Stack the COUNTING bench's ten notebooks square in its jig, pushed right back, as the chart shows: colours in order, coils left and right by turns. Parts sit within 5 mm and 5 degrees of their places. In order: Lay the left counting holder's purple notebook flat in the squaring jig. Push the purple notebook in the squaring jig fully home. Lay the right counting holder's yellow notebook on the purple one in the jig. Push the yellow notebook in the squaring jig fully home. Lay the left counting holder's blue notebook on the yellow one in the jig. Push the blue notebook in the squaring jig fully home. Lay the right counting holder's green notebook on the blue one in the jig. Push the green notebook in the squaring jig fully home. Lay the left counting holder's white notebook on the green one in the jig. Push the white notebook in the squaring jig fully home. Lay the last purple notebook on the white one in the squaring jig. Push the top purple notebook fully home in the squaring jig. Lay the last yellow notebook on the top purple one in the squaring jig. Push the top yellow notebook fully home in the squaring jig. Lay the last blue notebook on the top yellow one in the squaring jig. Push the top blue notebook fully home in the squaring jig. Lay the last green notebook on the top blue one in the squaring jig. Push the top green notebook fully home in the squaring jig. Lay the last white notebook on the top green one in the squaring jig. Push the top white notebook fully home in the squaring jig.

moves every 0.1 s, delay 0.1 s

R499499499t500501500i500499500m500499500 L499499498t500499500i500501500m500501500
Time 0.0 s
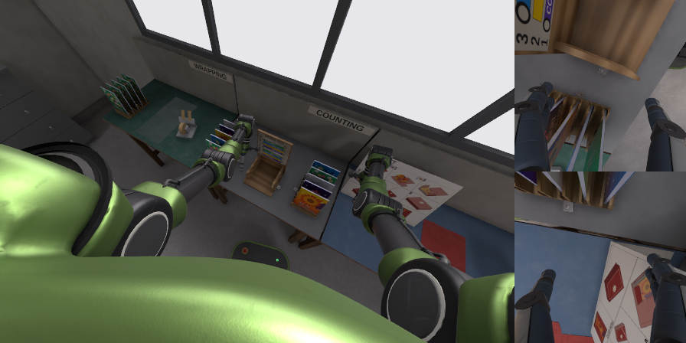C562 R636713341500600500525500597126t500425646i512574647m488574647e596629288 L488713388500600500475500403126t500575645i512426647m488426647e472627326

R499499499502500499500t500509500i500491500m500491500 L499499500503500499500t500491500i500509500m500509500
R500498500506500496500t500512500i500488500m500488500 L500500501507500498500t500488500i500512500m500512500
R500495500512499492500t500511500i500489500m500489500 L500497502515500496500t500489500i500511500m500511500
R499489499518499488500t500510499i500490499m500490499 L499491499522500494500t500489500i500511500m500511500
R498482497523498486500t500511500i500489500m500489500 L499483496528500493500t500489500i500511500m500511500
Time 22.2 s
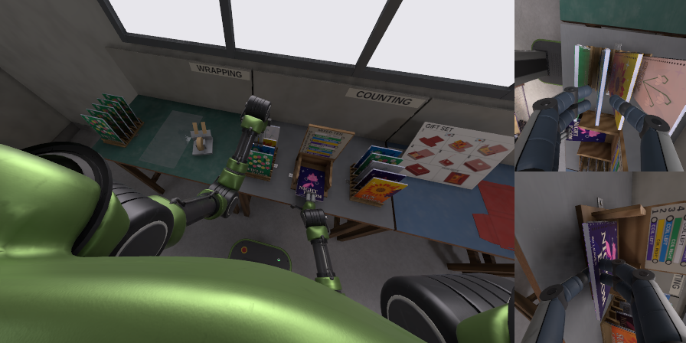C562 R572710330524549584513413547001t500487646i512505644m488505644e563650207 L509663382497599488522512597025t500522646i512479647m488480646e474644301

hold
Rt500530482m500480489
hold
hold
R500505502498500501500t500518492i500489495m500489495
R501510504t500502500i500499500m500499500
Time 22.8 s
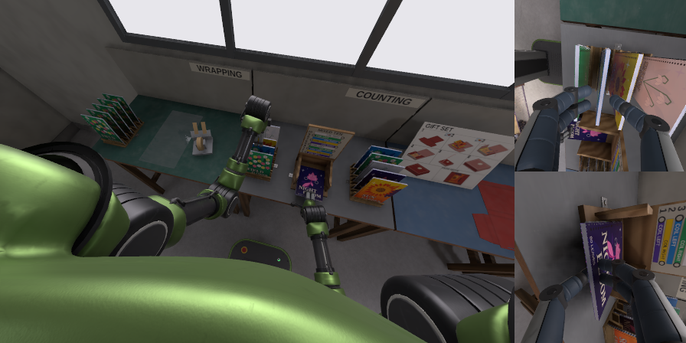C562 R572711331524552582514414550002t500486646i512505644m488505644e563651209 L509663382497599488522512597025t500522646i512479647m488480646e474644301

R501513505t500499500i500501500m500501500
R501511504498500500500t500498499i500503500m500503500
R503507501499499500500t500498499i500504500m500504500
R506503497499498500500t500495499i500510501m500509501
R512501492t500495499i500511502m500510502
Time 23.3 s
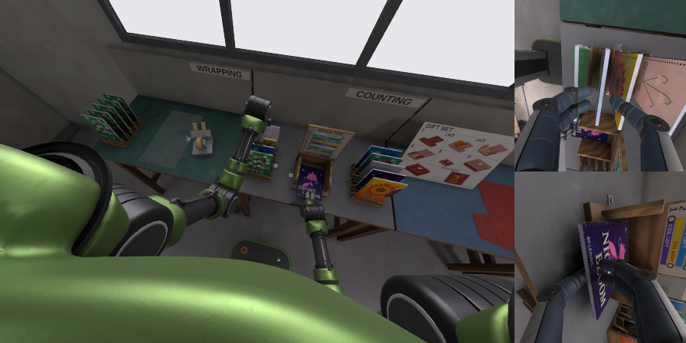C562 R573715333523553581514415551008t500482647i512507644m488507644e562652212 L509663382497599488522512597025t500522646i512479647m488480646e474644301

R516500486t500496499m500509502
R520500480500499500500t500497499
R520501477m500503501
R517499478t500497500i500502500
R513498480
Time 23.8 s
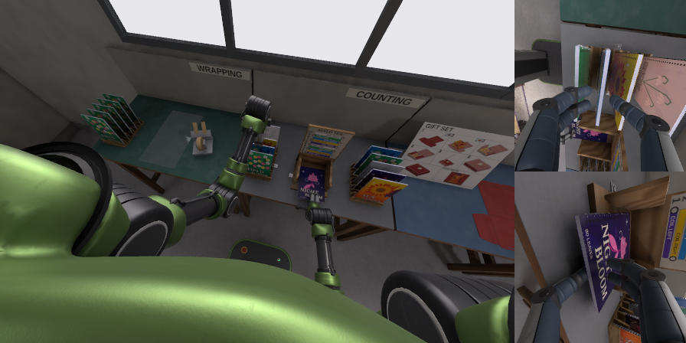C562 R578715328521554582514416552021t500480645i512518646m488518646e559651208 L509663382497599488522512597025t500522646i512479647m488480646e474644301

R508497484t500497501m500501500
R504495487
hold
Rt500501500
Rt500502500
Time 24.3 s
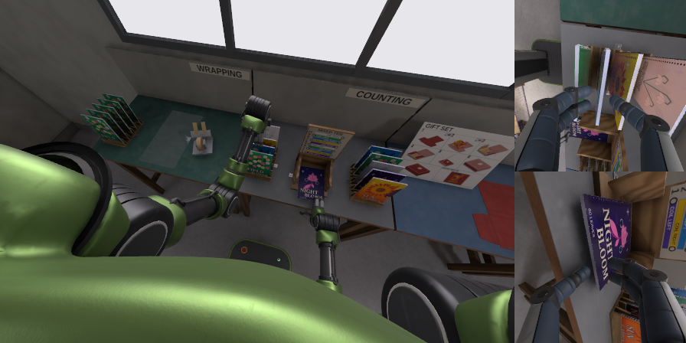C562 R582714322521554582514416552025t500477645i512519646m488519647e556649203 L509663382497599488522512597025t500522646i512479647m488480646e474644301

R500499499
Rt500502500
hold
R500499500
R501499504
R502499510
R501500515
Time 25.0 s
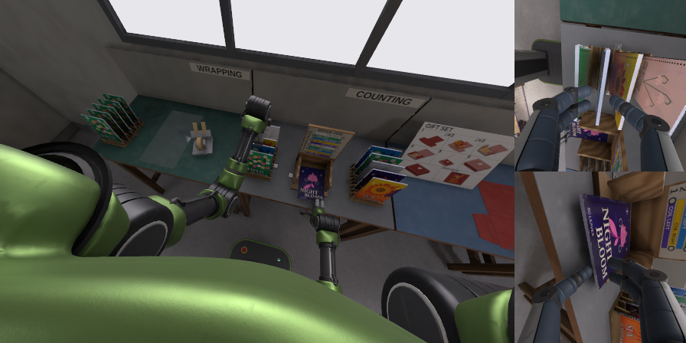C562 R582714323521554582514416552022t500480645i512519646m488519647e556649203 L509663382497599488522512597025t500522646i512479647m488480646e474644301

R498500518
R496500519
R494500518
R495499516
R496499512
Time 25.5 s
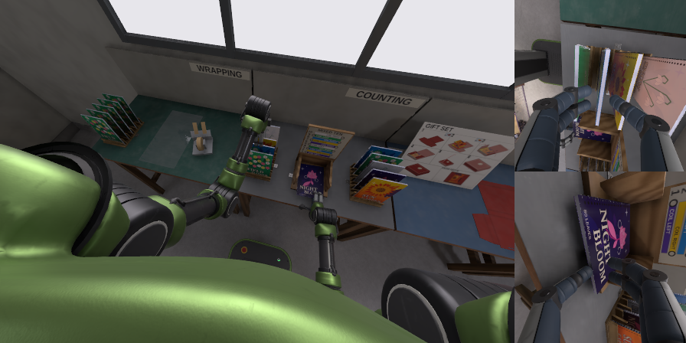C562 R581714330521554582514416552022t500480645i512519646m488519647e558651209 L509663382497599488522512597025t500522646i512479647m488480646e474644301

R497499508
hold
R499499502
hold
hold
R500498497t500499500i500501500m500502500
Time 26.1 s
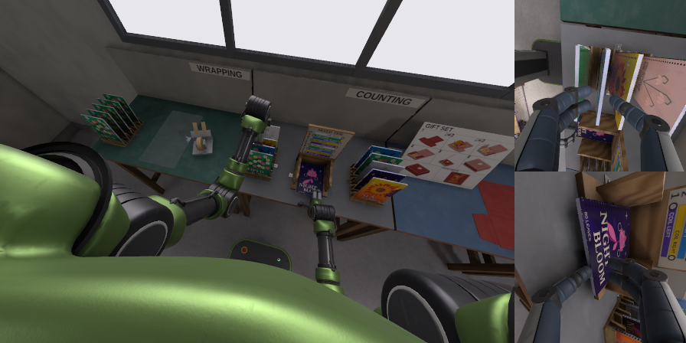C562 R580714332521554581514416552023t500479645i512519646m488519647e559652212 L509663382497599488522512597025t500522646i512479647m488480646e474644301

R500496494501502501500
R503490489501507503500
R507484487502514506500
R516474489502525511500
R525466494504534516500
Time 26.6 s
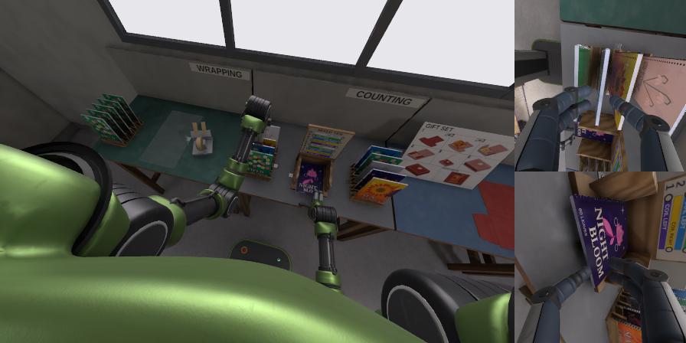C562 R582711329526554580521416550025t500478645i512520646m488521647e559651209 L509663382497599488522512597025t500522646i512479647m488480646e474644301

R533461500504542520500
R537458505505547522500
R540456507505550523500
R541455508506551523500
R541455507506552523500
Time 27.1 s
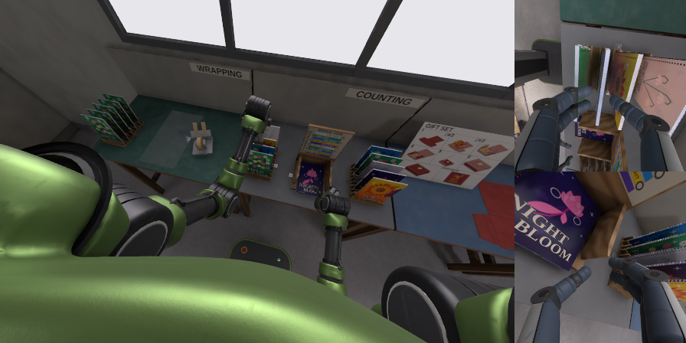C562 R596696330552561560564426519025t500478645i512520646m488521647e558652214 L509663382497599488522512597025t500522646i512479647m488480646e474644301

R541455506506552523500
R541455506506552523500
R542455506506552523500
R543456506506552523500
R544457506507552523500
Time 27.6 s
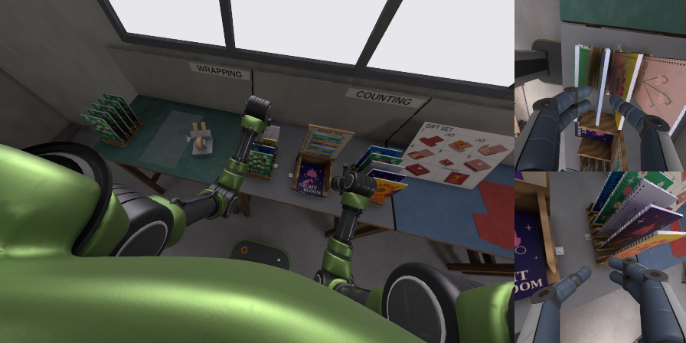C562 R612679332561576525578450462025t500478645i512520646m488521647e561655232 L509663382497599488522512597025t500522646i512479647m488480646e474644301

R546458505506552523500
R547460504506552523500
R550463503506552523500
R552467503506552523500
R555472502506552523500
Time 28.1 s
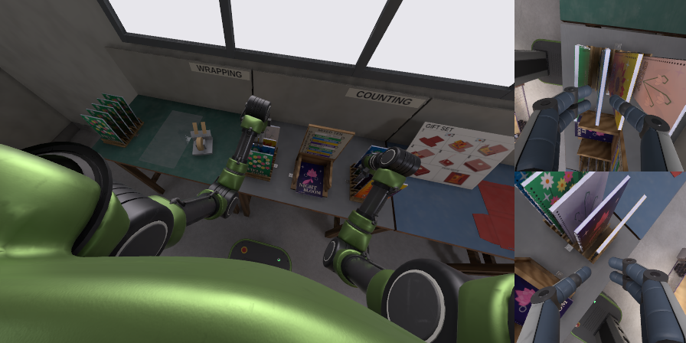C562 R630664333540591495544476414025t500478645i512520646m488521647e574652254 L509663381497599488522512597025t500522646i512479647m488480646e474644301

R556476501505551523500
R552484499505547521500
R546493498504542518500
R534504497503532514500 L499499499
R523513496502522509500
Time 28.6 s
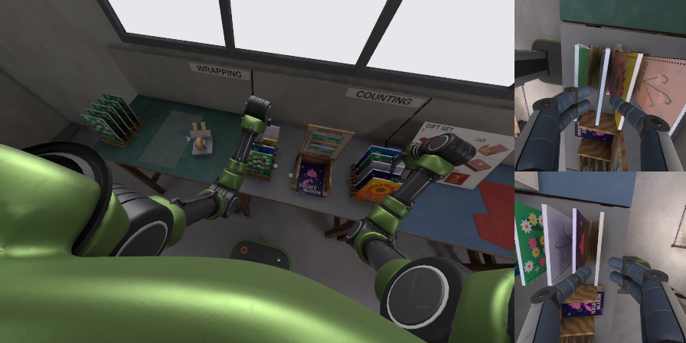C562 R649658333505599486488487402025t500478645i512520646m488521647e592643268 L509663381497599488522512597025t500522646i512479647m488480646e473644301

R512516496
R504515497
R500510498501502500500
hold
hold
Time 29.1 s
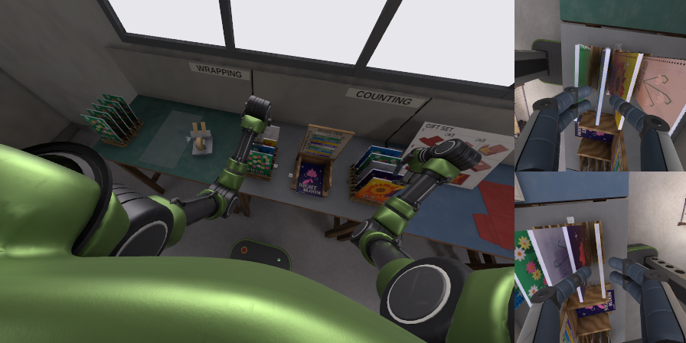C562 R654663332497599487475487404025t500478645i512520646m488521647e596642267 L509663381497599488522512597025t500522646i512479647m488480646e473644301

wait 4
R498498499
hold
hold
hold
R497507498t500504500i500496500m500496500
R496515498t500505500m500495500
R495521497i500496500m500495500
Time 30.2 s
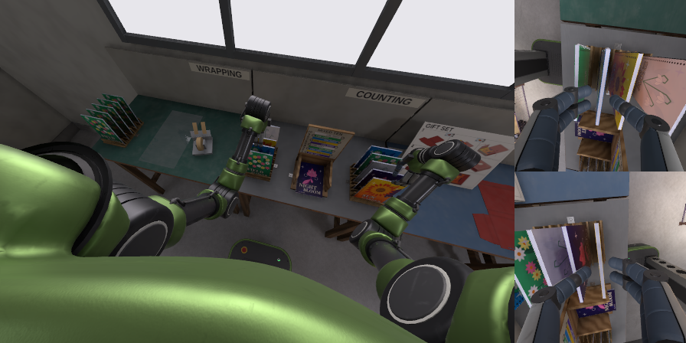C562 R654664332497599488475487404024t500479645i512520646m488520647e595642267 L509663381497599488522512597025t500522646i512479647m488480646e473644301

R496521497t500505500i500496500m500495500
R497517497t500505500i500496500m500495500
R498512497t500505500i500496500m500495500
R498507498t500505500i500496500m500495500
R499504498t500505500i500496500m500495500
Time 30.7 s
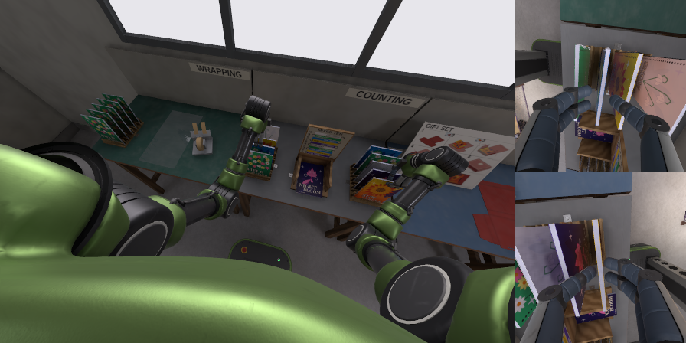C562 R653671332497599488475487404009t500487645i512513646m488513647e593644264 L509663381497599488522512597025t500522646i512479647m488480646e473644301

R499503499t500505500i500495500m500494500
Rt500499500i500495500m500499499
Rt500506497i500496498m500494497
R499498499t500519490i500488494m500485493
R499491499t500529482i500481489m500478489
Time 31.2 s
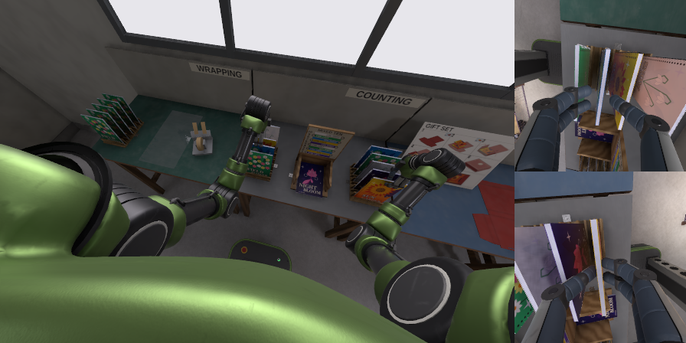C562 R653673331497599488475487404004t500489646i512509647m488510647e592644264 L509663381497599488522512597025t500522646i512479647m488480646e474644301

R498482499500499499500t500530480i500478488m500476487
R495467498500497498500t500529481
R490455496499494497500t500528482m500475487
R477448491497487494500
R463450485494478490500
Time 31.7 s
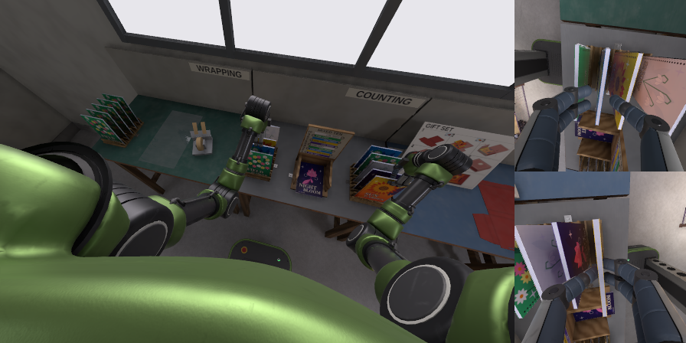C562 R652665331499599487477487404000t500492644i512509646m488509646e593644265 L509663381497599488522512597025t500522646i512479647m488480646e473644301

R445461478491467484500
R432474473489458479500
R424487470487452476500
R421496469487449474500
R422503469487448473500
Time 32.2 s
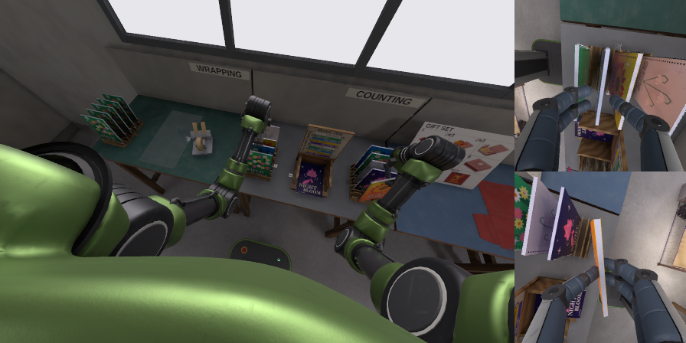C562 R633651323526595482515478404000t500492644i512509646m488509646e581648261 L509663381497599488522512597025t500522646i512479647m488480646e473644301

R425508471487448473500
R431510475488448472500
R437511480490448472500t500527483i500477487
R444511487492448471500
R451511493494449470500
